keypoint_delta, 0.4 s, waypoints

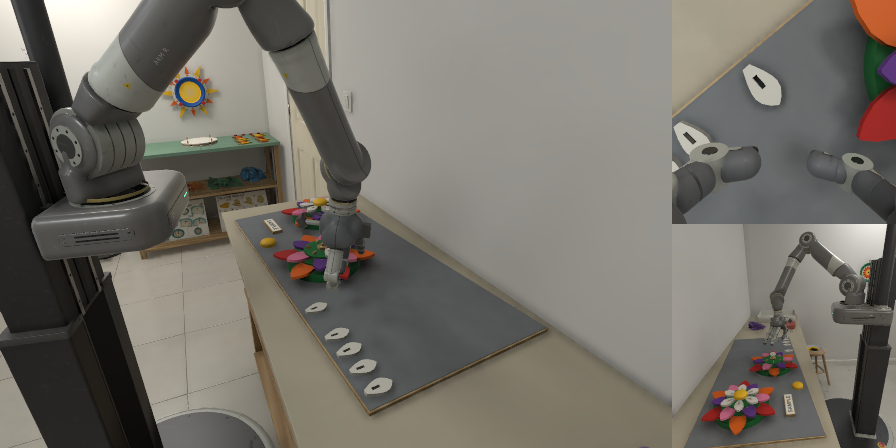R -10 471 776, -8 100 5, 24 -3 97, 35, tips 0 -30 158, 30 125 157, 0 28 160, -30 125 157. Base. Camera 563, -1 39 92, 100 3 0

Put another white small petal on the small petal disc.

R515525398527500482468502489t500500500i500499500m500499500r500500500 B500500500
